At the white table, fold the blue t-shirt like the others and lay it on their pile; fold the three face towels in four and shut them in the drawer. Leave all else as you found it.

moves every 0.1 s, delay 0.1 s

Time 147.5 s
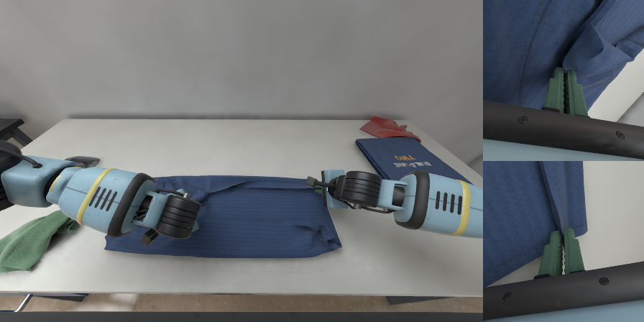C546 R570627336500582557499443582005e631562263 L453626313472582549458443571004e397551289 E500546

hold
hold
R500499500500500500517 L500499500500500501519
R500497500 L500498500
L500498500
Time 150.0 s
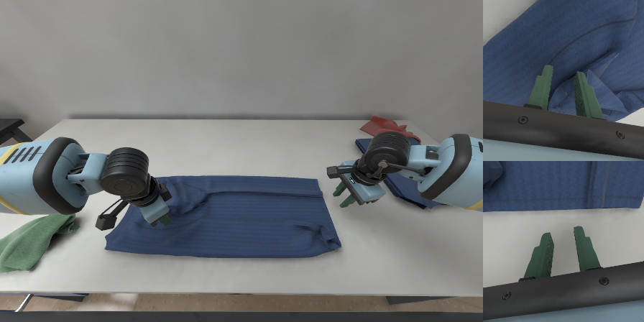C546 R580617318499600506477494597028e634552262 L442616302498600504432496573029e375546271 E500546

R518478494498488499505 L467480503499488499505e481492474
R518478494498489499500 L467480503498489499500
R518479495498489499500 L467480503498489499500
R518479495498488499500 L467480503499488499500
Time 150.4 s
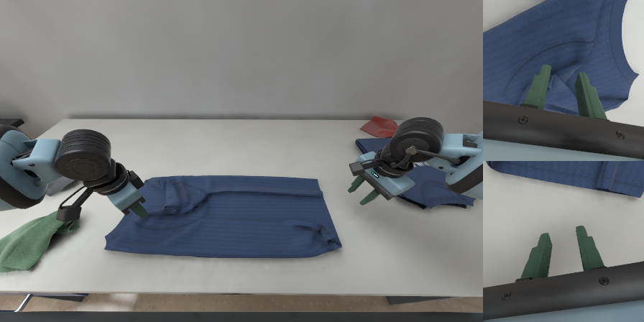C546 R587607316500600503461497592033e637548257 L428607303499600501420498560034e367542260 E500546

R517480495498489500500e505490490 L469481502499489499500
R510488496498493500500 L480488501499493499500
R504496499499498500503
hold
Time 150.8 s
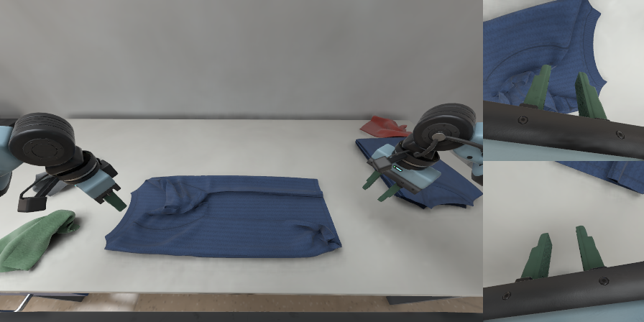C546 R593600314500600500449500586033e639545253 L418600303501600500413501549034e362541251 E500546

hold
L500500500
hold
hold
R500500500
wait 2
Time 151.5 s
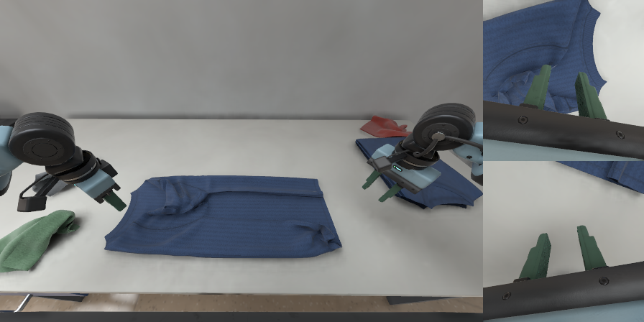C546 R593600314500600500450500586036e639545252 L418600303501600500413500550034e362541250 E500546

B500502500
B501506500
B501511500
B502516500
B502520500
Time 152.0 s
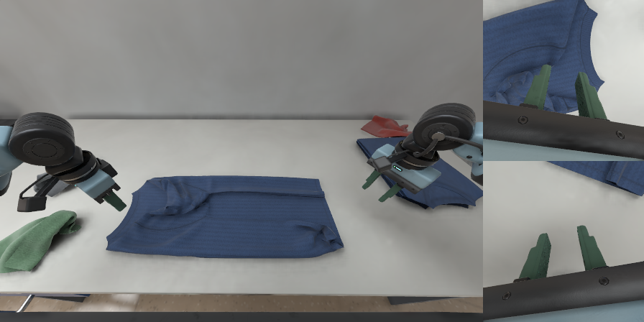C546 R593600314499600500450500586036e638545253 L418600303500600500413500550034e361541250 E500546

B502524500
B503527500
B503530500
B503533500
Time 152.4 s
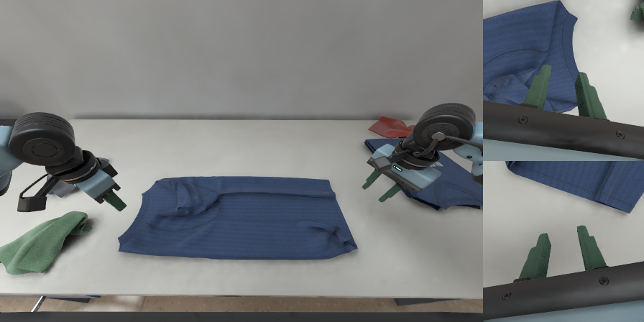C546 R593600314499600500450500586036e639545253 L418600303500600500413500550034e362541250 E500546

B503535500
B504536500
B504537499
B504538499
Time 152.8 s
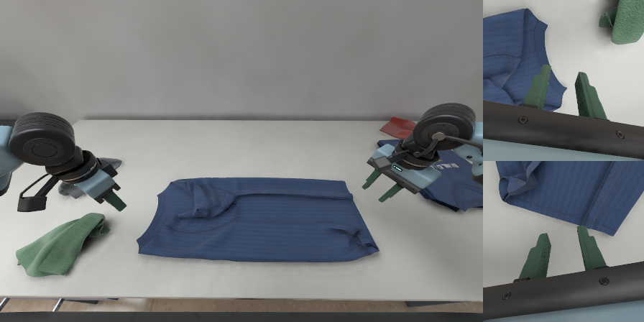C546 R593600314500600500450500586036e639545253 L418600303501600500413500550034e362541250 E500546

B504538500
B504537500
B503536500
B503534500
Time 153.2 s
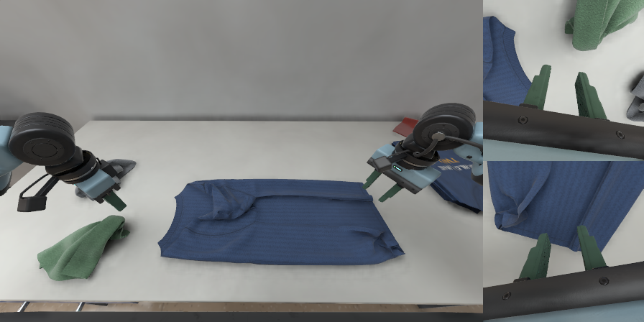C546 R593600314500600500450500586036e640545252 L418600303501600500413500550034e362541250 E500546

B503532500
B503529500
B503526500
B502523500
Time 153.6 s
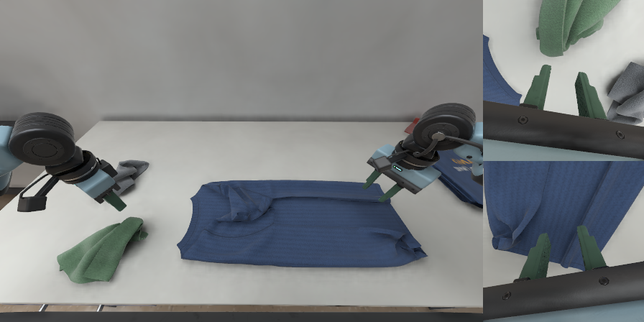C546 R593600314500600500450500586036e640545252 L418600303501600500413500550034e362541250 E500546

B502519500
B501514500
B501509500
B501505500
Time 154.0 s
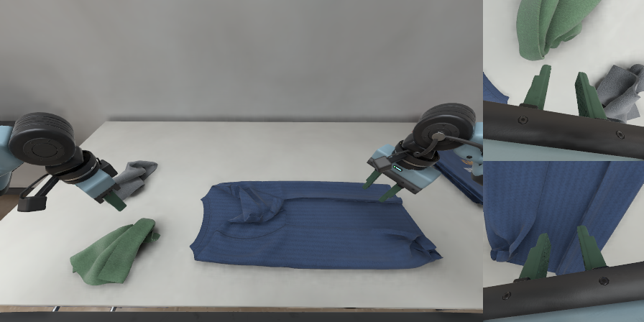C546 R593600314500600500450500586036e640545252 L418600303501600500413501550034e362541250 E500546

hold
hold
hold
hold
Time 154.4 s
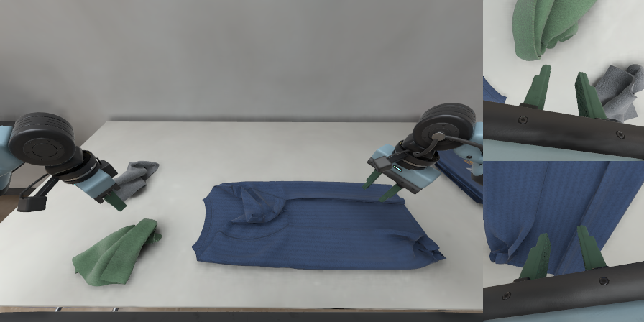C546 R593600314500600500450500586036e639545252 L418600303501600500413500550034e362541250 E500546

hold
R482501505500495500500 L509503496500498500500
R463502509500490500500 L518505492500495500500
R454503511500488500500 L521506490500494500500
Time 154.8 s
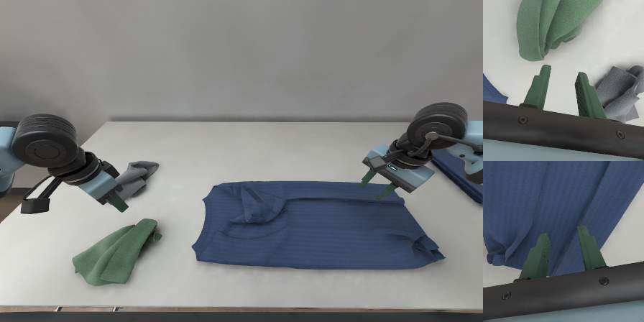C546 R588601316499600500446500584036e638545255 L421601302500600500412500548034e362541251 E500546

R456503511500488500500 L521506491500494500500
R457503510500489500500 L521506490500494500500
R456503510500489500500e474498532 L522506490500494500503
R455503510500488500500 L522506490500494500500
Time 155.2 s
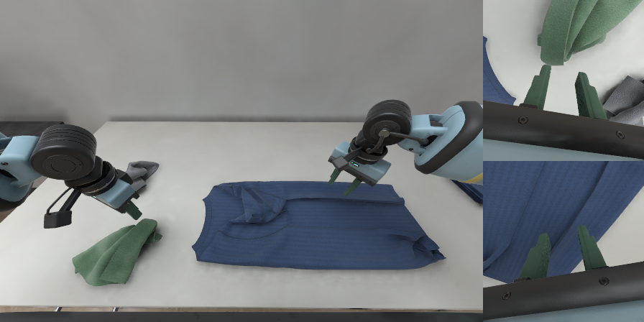C546 R569602320500600500432500573036e629546269 L430604298500600500408500540034e365542256 E500546

R456502511500488500500 L521506491499494500500
R456503511500488501500 L521506490499494499500
R456503511501488501500 L521506490500494499500
R456503510501489500500 L521506490500495500500
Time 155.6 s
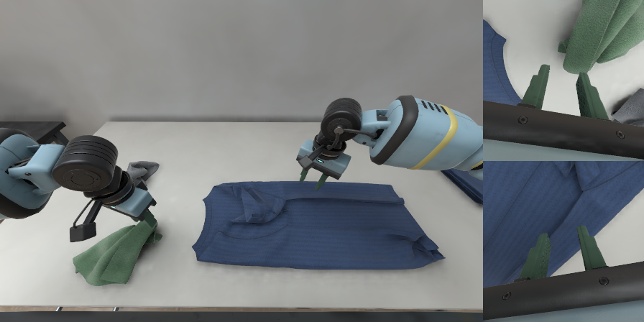C546 R549604325500600499420500560036e616546282 L439606294500600500405500531037e368543262 E500546

R457503510500489500500 L521506490500495500500e513499517
R456503511500488500500e463499521 L522506490500494500500
R456502511500488500500e461498519 L521505491500494500500
R455501511501488501500e459499517 L521505491500494500500
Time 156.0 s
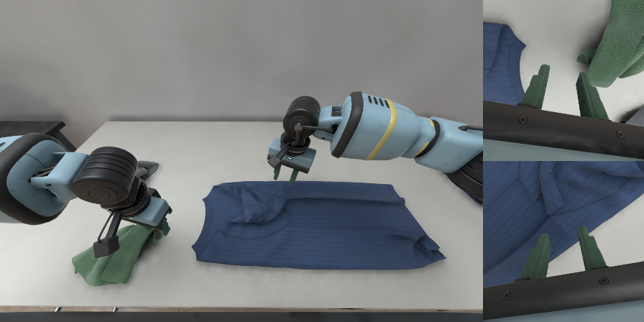C546 R531604329500600499411501545036e600547292 L448608290500600500403500523037e374542269 E500546

R456505509500489501500 L521507490500494500500
R460509508501489500500 L522508492500495499500
R464514505501490500500 L522510494500496499500
R465516504500491500500 L522512495500495500500
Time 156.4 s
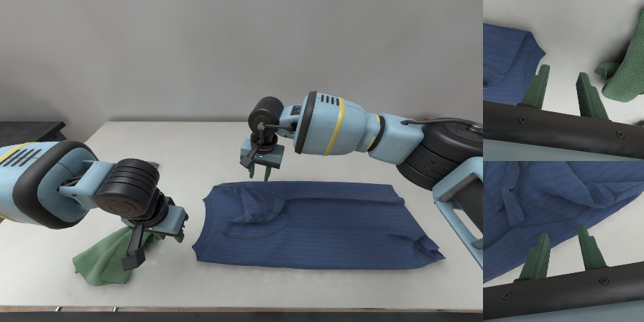C546 R513607333500600500404500530036e583548298 L457612286500600500401500515037e381544277 E500546

R466516504500491501500 L521512495500495500500
R465517504500491501500 L521512495500495500500
R466516504501491500500 L521511496500496500500
R466516504501491500500 L521511496500496500500
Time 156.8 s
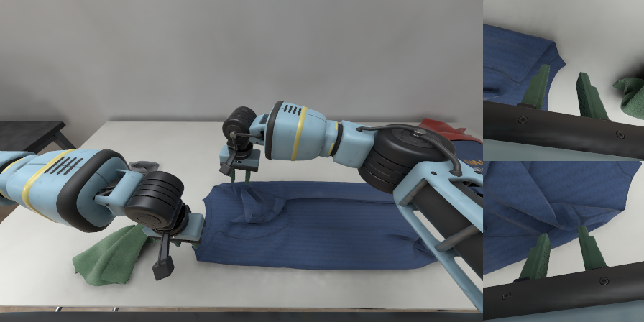C546 R498614334500600499401500516036e568552300 L466617284500600500400500508037e390548284 E500546

R465516504501491500500 L521511495500495499500
R465516504500491501500 L521512495500495499500
R468515504500491501500 L520511495500496500500e521507511
R480509503501494500500 L513507497500498500500
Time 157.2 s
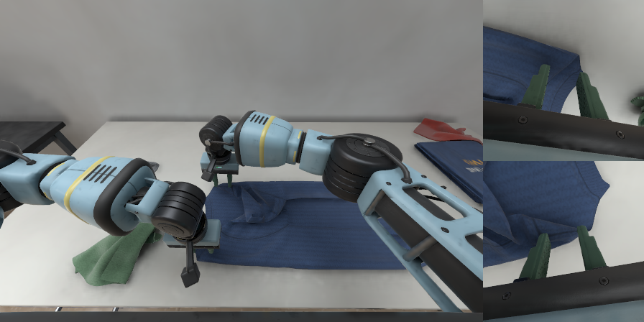C546 R483621336500600499400500503036e551556299 L475622282500600500400500501037e399553289 E500546

R493503501501498500500
hold
hold
R501508503 L498507498
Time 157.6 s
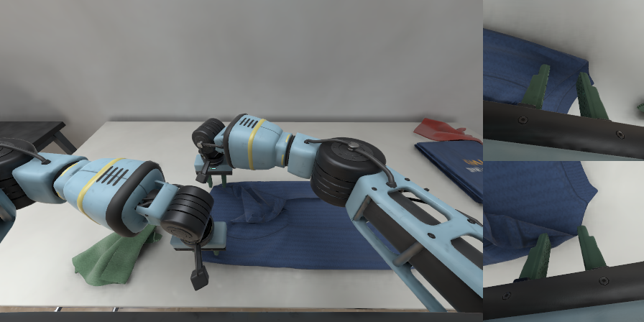C546 R480623336500600500400500499036e545557297 L478623282500600500400500500037e402554291 E500546

R503515505 L497515495
R504519506 L496518494
R504516507 L496516494
R502510504 L498510497500500500497
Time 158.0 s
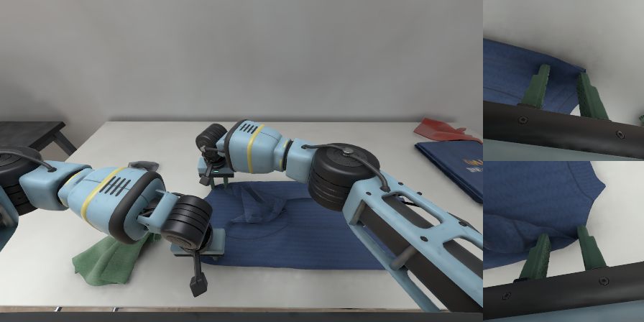C546 R481629339500600500400500499036e544560296 L476628280500600500400500500037e402557290 E500546

R501504501500500500497 L499504499500500500509
L499504499
hold
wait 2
R501503501500500500497 L500504500499500501496
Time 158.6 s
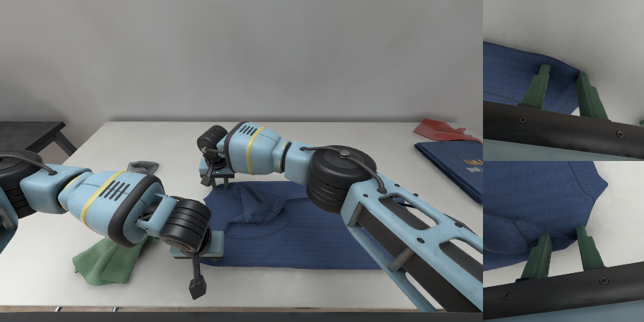C546 R481630339500600500400500499033e544561296 L476629280501600501400501499036e401558290 E500546

R502503501500500500494 L501504500499500501490
R502503500 L502504500
R503503500500500501495 L501504500500500501497
R504503501 L502504499
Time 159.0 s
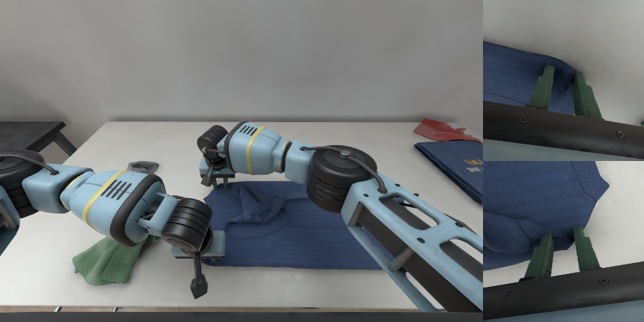C546 R482630339501600500400501499027e544561296 L477629280501600500400501499026e402558290 E500546

R503503501499500501496 L502504499500500501495
R503503500 L502504500
R503504500500500500495 L502504500500500500495
R504504500 L503504500
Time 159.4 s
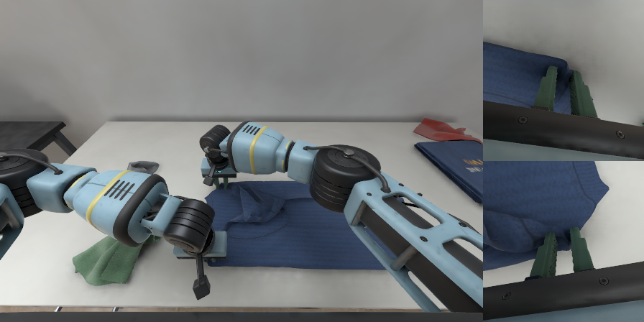C546 R483630339500600500400500499019e546561297 L478629280500600500400500499019e403559291 E500546

R504503500500500500493 L503504500499500501493
R505503501500500500493 L504504500499500501493
R505504501 L504503500
L503504500
